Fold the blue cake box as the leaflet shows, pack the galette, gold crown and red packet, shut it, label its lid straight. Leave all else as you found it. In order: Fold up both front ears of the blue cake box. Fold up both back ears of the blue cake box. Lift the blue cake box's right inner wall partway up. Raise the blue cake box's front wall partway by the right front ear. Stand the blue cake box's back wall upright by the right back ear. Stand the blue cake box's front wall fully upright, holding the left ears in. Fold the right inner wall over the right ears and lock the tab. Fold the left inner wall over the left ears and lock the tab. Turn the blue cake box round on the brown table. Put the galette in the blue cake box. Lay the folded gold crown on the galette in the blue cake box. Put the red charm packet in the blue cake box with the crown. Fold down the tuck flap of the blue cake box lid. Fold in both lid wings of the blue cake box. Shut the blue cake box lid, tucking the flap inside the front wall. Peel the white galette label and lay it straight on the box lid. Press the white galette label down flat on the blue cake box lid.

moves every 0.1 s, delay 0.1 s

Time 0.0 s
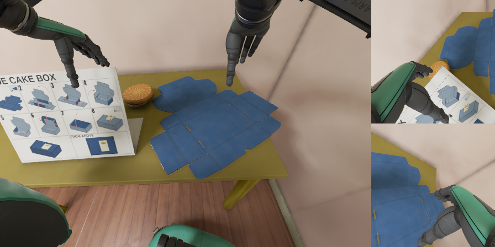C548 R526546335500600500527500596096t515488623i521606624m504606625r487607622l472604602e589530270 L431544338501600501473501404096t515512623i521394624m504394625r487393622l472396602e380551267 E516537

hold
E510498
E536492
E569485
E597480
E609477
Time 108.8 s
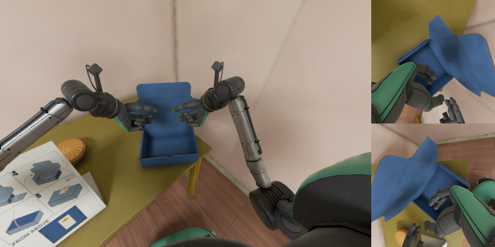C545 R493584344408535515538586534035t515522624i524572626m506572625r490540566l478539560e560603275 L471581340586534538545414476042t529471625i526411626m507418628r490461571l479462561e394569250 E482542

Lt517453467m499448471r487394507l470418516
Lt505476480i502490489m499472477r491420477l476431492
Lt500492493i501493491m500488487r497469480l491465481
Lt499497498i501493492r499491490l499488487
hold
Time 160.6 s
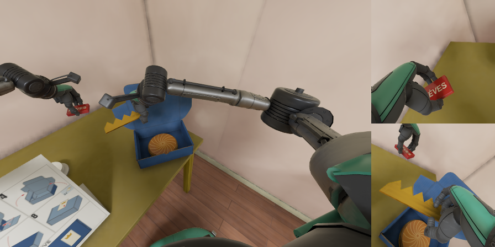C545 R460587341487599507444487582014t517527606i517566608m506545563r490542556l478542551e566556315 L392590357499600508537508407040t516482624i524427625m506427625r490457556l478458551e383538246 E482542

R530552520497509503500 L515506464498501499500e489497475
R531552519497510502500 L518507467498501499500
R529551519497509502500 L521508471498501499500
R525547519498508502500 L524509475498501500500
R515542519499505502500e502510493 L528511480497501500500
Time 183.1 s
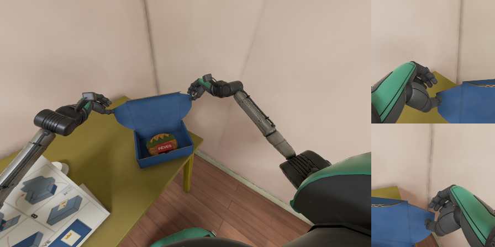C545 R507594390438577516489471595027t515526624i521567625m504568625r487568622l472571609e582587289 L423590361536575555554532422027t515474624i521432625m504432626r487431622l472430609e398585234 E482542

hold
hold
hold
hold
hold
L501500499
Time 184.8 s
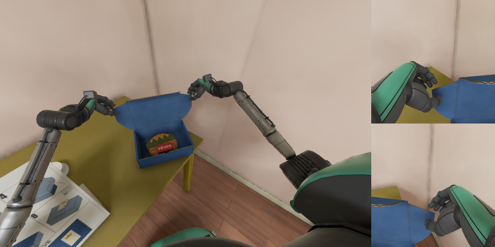C545 R507594391438577516489471595027t515526624i521567625m504568625r487568622l472571609e582587290 L424592361539576552552528419027t515474624i521432625m504432626r487431622l472430609e412595237 E482542

hold
hold
R498502499t500502500i500497500m500497500r500497500l500497500 L502502500t500497500i500502500m500503500r500503500l500503500
R496505498499500500500t500504500i500495500m500495500r500495500l500495500 L504506501499501500500t500495500i500504500m500506500r500505500l500505500
R496507497i500495500m500495500r500495500l500495500 L504508501t500495500r500505500l500505500
R496507498499499500500t500504500i500495500m500495500r500495500l500494500 L504507501499501499500t500495500i500504500m500506500r500505500l500505500
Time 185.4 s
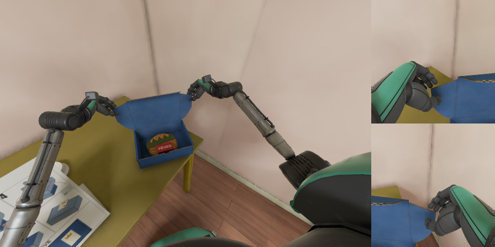C545 R506595390438577515488472595023t515528624i521565625m504565625r487566622l472568609e581588289 L425594361539577551552527419022t515472624i521434625m504435626r487434622l472432609e416597238 E482542

R496507498t500503500i500495500m500495500r500495500l500494500 L504507501t500496500i500504500m500506500r500505500l500505500
R496505498t500503500i500495500m500495500r500495500l500494500 L504506501t500496500i500504500m500506500r500506500l500505500
R496505498499500500500t500504500i500494500m500495500r500494500l501494500 L503505501499500500500t500496500i500504500m500506499r500506500l500505500
R497504498t500504500i500494500m500495500r500494500l501494500 L503505501t500495500i500504500m500506499r500506500l500505500
R497504498t500504500i500494500m500495500r500494500l500494500 L503504501499501500500t500495500i500504500m500506500r500506500l500505500
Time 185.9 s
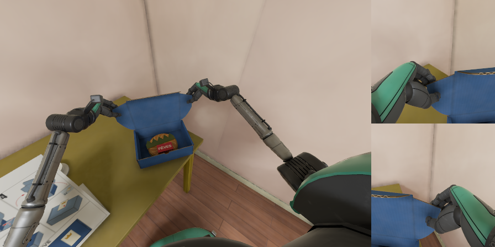C545 R504598389438577513488473596010t515533624i521557626m504558625r487558622l472559610e580589289 L427597362540577550552526418008t515465625i521440625m504444626r487442622l472440609e417598238 E482542

R497504497499501499500t500504500i500495500m500495500r500495500 L503504500499499499500t500495500i500504500r500505500l500505500
R498502493496510499500t500504500m500496500 L505502496497489498500t500501499i500505500m500499499r500501499
R499500489493521498500t500504498i500496498m500499499r500498499l500496500 L508502492493479497500t500501499i500505500e523509502
R499499487491527499500t502515495i499490496m500497498r501497499l500496500 L510500490492473496500i500505500m500499499e514504506
R498499487491528500500t504525489i499487494m500494496r501494497 L510499490492472495500t501487497i499503498m500505499r501503499l500503500e508499510
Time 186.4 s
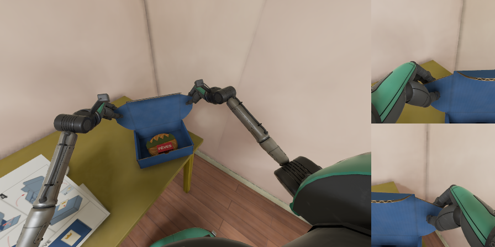C545 R503600386442579517501479598001t514536625i521551626m504552626r487553623l472552610e578592286 L429599360535579551563520425003t515464624i521446625m504446625r487445622l472447609e423600238 E482542

R496498487489528501500t505527488 L510499491492473492500t503477492i499507496m500508498e505494515
R495498487488527503500t506527488i499488495m501492496r501491496 L511499492492473490500t504469487i499510494m500510496r501506497e501489520
R493498488488526505500i498487494 L512499494493473488500t505472488i499511495r501508497e498486523
R492498488488526506500r502493497 L513499495494474488500m501511494e498485525
R491498488488527508500i500485493 L513499496495474487500r501505498e499484525
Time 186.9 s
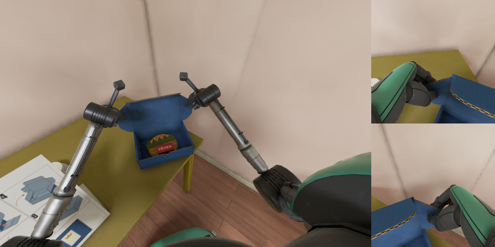C545 R502600380450582528547499588000t514538624i519550625m504551625r487552622l472549610e563598284 L434599356522582553593499462000t514460624i521448624m503446626r487444622l472449609e424596246 E482542

R490499489489527509500e469499505 L513500497497473487500i499512494e503484524
R488499490492527509500m500494497r500497499e471497504 L514500499499473487500t504474488e514489521
R488499491494526510500 L515500500501474488500e524495517
R490502489499523511500 L515502497505477491500r500501500
R492505486504518511500 L514505493510481494500
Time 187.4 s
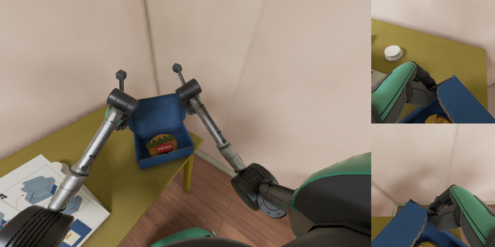C545 R498600376453580537580522555000t515538624i522550625m504551624r488551621l472549610e547598285 L440599355514579559597477508000t514460624i519448624m503447625r488447621l472450609e428591257 E482542

R498510479513510511500 L513511484518489500500
R503515473522503511500 L512517476524496505500
R506520471526499511500 L511522473527501507500
R506522473527497511500e545513443 L510525475527502508500
R505525476527496510500e543505448 L509527477527503509500
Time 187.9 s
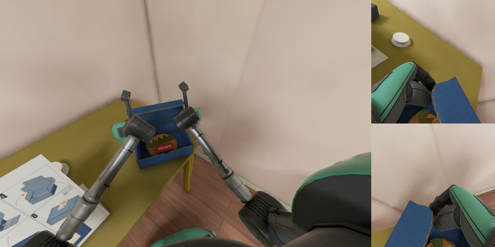C545 R499605367449556565585523547000t515538624i522551625m504552625r487551622l472549610e554607266 L444604347499556583595475517000t514461624i519448624m503446625r488447621l472450609e430600243 E482542

R503525479525495509500e534500455 L508527481525504508500e492511458
R500517485516496506500e519499472 L506519488516504504500e499508472
hold
hold
hold
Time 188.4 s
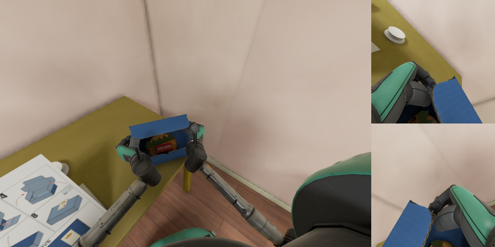C545 R502613359442526577581514556000t515538624i522551626m504552625r487551622l472549610e568608248 L446612340496526597598484508000t514460624i519448624m503446625r488447621l472450609e426605227 E482542

R496500498500497501500t502514495i499492497m500496498r500498499
R497500498t500499500i500499500m500499500r500499500 L503502501501502499500t503473488m502512495r500501500
R497500497500497501500i500501500m500501500r500501500l500501500
R498500497500497500500t500499500i500501500m500502500r500502500l500502500
R499500498501497500500t500499500i500501499m500502500r500503500l500503500
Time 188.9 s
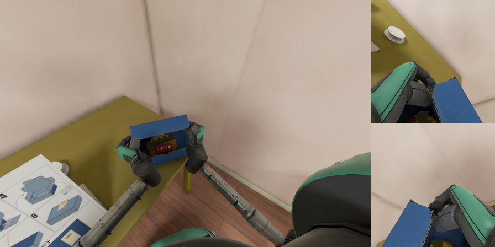C545 R502613358441526576581514557003t515536624i522554627m504553625r487552622l472549610e569608247 L447612339496525597598484508000t514460624i519448624m506446625r487446622l472450609e427605227 E482542

R500500498t500497500i500501499m500502499r500503500l500504500
R500500498501498500500t500492500i500509498m500510499r501508499l500510500
R500500498t500487500i499516499m501514499r501513500l500518500
R500500499501498499500t500483500i498519497m501520499r500516500l500522500 Li501512495m499512493
R501500499t500482500i498520499m500518500r500518500l500519500
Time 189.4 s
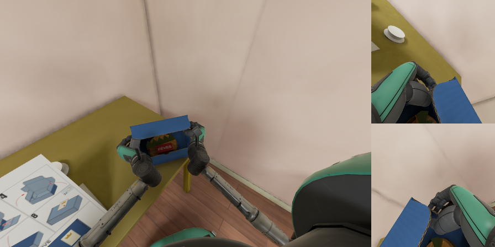C545 R502613357439525575579513560021t515529624i522564625m504564625r488562621l472561610e571607246 L447612340497525597598484508000t514460624i519448624m506446626r487446622l472450609e427605226 E482542

R501501499i499511500m500512501r500516499l501513499
R502501498501499500500t500495500l501508499 Lt503473487i500510496
R501500498501499499500r500504500l500505500
R502499497501499497500l500503500
R506495489504502488500
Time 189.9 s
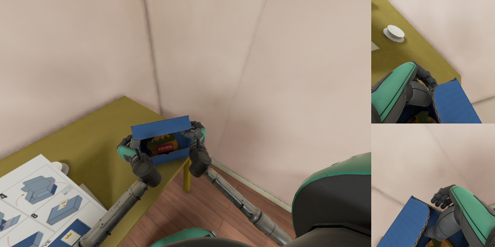C545 R502613356437525574578511562055t515512624i520582625m504582625r488582621l472583609e572607246 L447612340497525597598484507000t514461624i521448624m506447625r487446622l472450609e427605226 E482542

R512491480508506478500
R514488476510508472500e506498489
R512486476509507470500e507497492 L500500500
R505477478504502467500e507497496
R497466480497497462500e505498502 Li499509496
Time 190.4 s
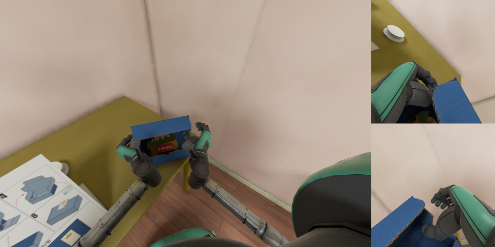C545 R508609347456536582580473554055t515512624i520582625m504582625r488582622l472584609e576606241 L447612340497525597598484507000t514461624i521448624m506447625r487446622l472450609e427605226 E482542

R490459483491492459500e500500512
R484459486487488459500e492503522
R474468494485481463500e487504533
R466478503484474468500e481502545
R459484510482469473500e476498555
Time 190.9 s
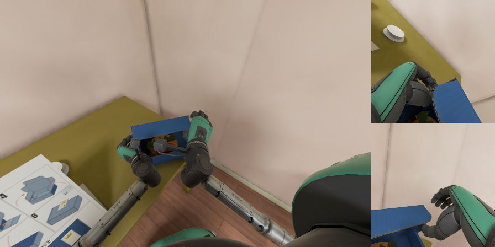C545 R503592338480570568536441572055t515512624i520582625m504582625r488582622l472584609e573606249 L447612340497525597598484507000t514461624i520448624m506447625r487445622l472450609e427605226 E482542

R457488513481468476500e470493561
R460493513484472480500 Lm499513493
R467500511488479485500
R478508510493488492500
R487515508496495497500
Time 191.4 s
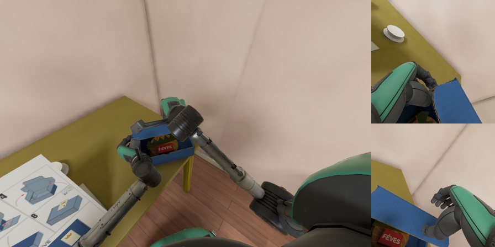C545 R483588342487592536473462589054t515512624i521582625m504582625r488582622l472584609e559603276 L447612339497525597598484507000t514461624i520449624m508447625r487445622l472450609e427605226 E482542

R495518505496499499500
R499516503496500499500 Lt504472487i500508497m497514493
R500510502497501499500
R500504501
Rt500498501
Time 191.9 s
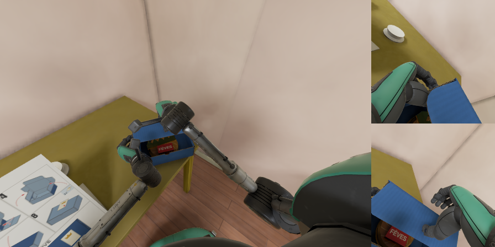C545 R479595344490595528468470590054t515513624i521582625m504582625r488582622l472584609e557602277 L447612340498525597598483507000t514461624i521449624m507447625r487445622l472450609e427605226 E482542

hold
Lt503478491i500506498m498512494
Rt500499500 L501500500500501500500t501492497i500502499m499504498r500501500
L501500499500502500500t500501500i500499500m500499500r500499500l500499500e503502493
L502500498500503500500t500501500m501499500r500498500l500498500e504503490
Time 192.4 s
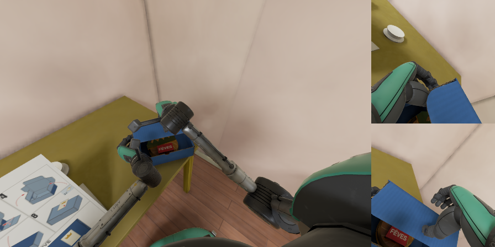C545 R479595344490595528468470590055t515512625i521582625m504582625r488582622l472584609e557603277 L447612340498525597598484507000t514461624i522448624m507447625r487445622l472450609e427605226 E482542

L502500497501503501500t500501500i500498500m501498500r500497500l500497500e503503491
Lt500502500i500498500m501498500r500497500l500497500e500501494
Rt500500499 L501499498501502501500t500505500i500495500m500495500r500494500l500494500
L501499498500502501500t500507500i500490500m499492499r500493499l500490500
L501500498500502501500i499489500m497492499
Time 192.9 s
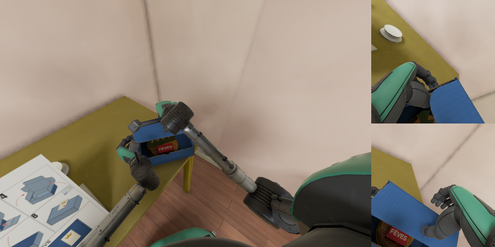C545 R479595344490595528469470590055t515511625i521582625m504582625r488582622l472584609e557603277 L448612339501524597599485502007t514465624i522443625m508442626r487440622l473445609e427606223 E482542

L500500498500502501500i499494500m497496499l500492500
L500500498501503501500t501502500i500500501m498499500l500495500
L501500498m499501500
L501499496500501503500
Rt500500501 L502495488496498512500
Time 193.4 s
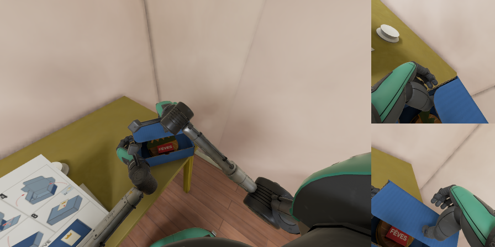C545 R479595344490595528469470590055t515512624i521582625m504582625r488582622l472584609e557603277 L448612338505524597599487498020t515470624i521435626m505435625r487435621l473434609e425606221 E482542

L503491479493495522500
Rt500501501 L503489474492493527500
L502489475492494525500
L493495482492503513500e482495490
L482501491492513498500e461487480
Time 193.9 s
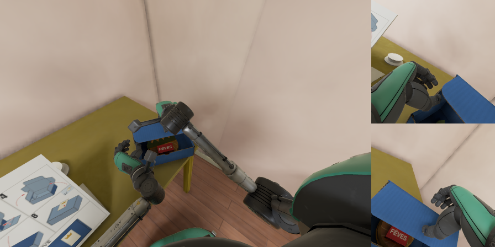C545 R479595344490595528469470590055t515512625i521582625m504582625r488582622l472584609e557603277 L449608327488534593597522505020t515471624i521436626m504436625r487435621l473433609e426606219 E482542

L472507499492523484500e443475471
L471509502493527477500e437464470
Rt500500499 L481505502496519483500
L493501500499508492500
hold
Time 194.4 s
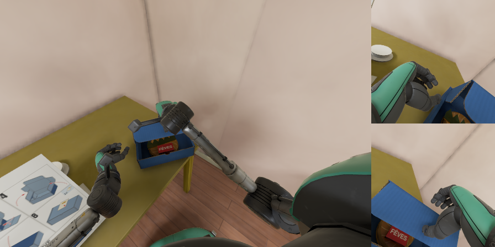C545 R479595344490595528468470590055t514512625i521582625m504582625r488582622l472584609e557603277 L440611325527542587595501470020t515471624i521436626m504436625r487435621l473433609e402594208 E482542

hold
hold
L500499501e512508493
Le524516486
L501500500e531519482
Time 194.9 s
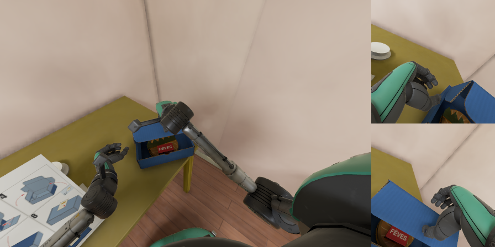C545 R479595344490595528469470590055t515512624i521582625m504582625r488582622l472584609e557603277 L440611325529542586595499468020t515471624i521436626m504436625r487435621l473433609e403594206 E482542

Le534518483
Rt500500501 L501499500e536516484
Le534513486
L500500500
Le508503497
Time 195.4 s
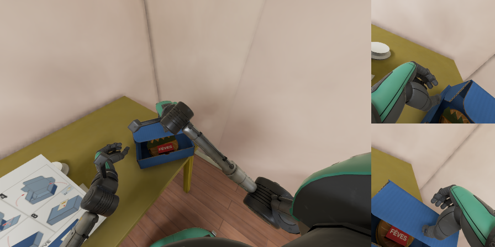C545 R479595344490595528469470590055t515512625i521582625m504582625r488582622l472584609e557603277 L439611325529542586595499469020t515471624i521436626m504436625r487435621l473433609e420603197 E482542

Rt500499500
hold
hold
L495507523495505502500
L490515546491510504500
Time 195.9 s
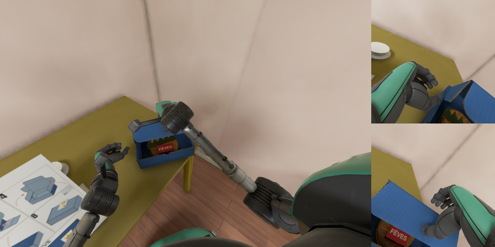C545 R479595344490595528469470590055t515512625i521582625m504582625r488582622l472584609e557602277 L439611325529542586595500469020t515471624i521436626m504436625r487435621l473433609e422603197 E482542

L486518558489512505500e477493558
L487519555489511505500e479488556
L494517543492508504500
L502517529495504502500
L505517516
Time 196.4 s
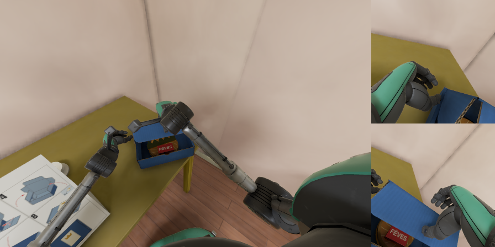C545 R479595344490595528468470590056t515511625i521582625m504582625r488582622l472584609e557603277 L435621350539557572588500452020t515471624i521436626m504436625r487435621l473433609e414601221 E482542

Rt500501499 L504516508
L501516503
L501515501
L501513500t496501501
L501510501499500501500t492503501
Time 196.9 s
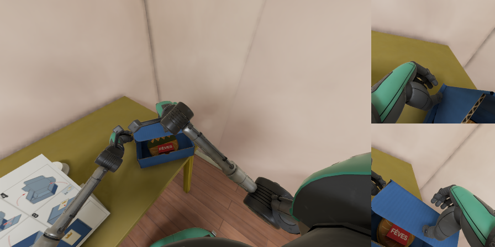C545 R479595345490595529469470590055t515512624i521582625m504582625r488582622l472584609e557603277 L437627355540558571587500451017t522469624i521436626m504436625r487435621l473433609e417602226 E482542

Lt489504501
Rt500500501 Lt487505501
R500502502t500503501i500497501m500497500r500497500l500497500 Lt485505501
R504509500498502500500t500505501i500495501m500495500r500495500l500494500 L500509501t484505500
R507518497497504499500t500505500m500495500r500495500 Lt483505500
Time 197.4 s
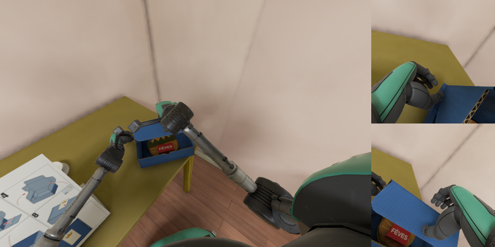C545 R479595345490595529469470590054t515513624i520582625m504581625r488582622l473583609e557603278 L437627355540557571587500451017t523468624i521436626m504436625r487435621l473433609e417602226 E482542

R506523495500504500500t499500500i501499500m500499500r500496500l500496500 Lt482506500
R504525494506502502500t500504499i500498499m500499499r500495500l500496500 Lt481506500
R503524493515501504500t500507499i500497499 Lt480507500
R503524492521500506500t500508499m500498500r500499500 Lt479507499
R502523493524499507500i500497500r500499500l500499500 Lt478507499
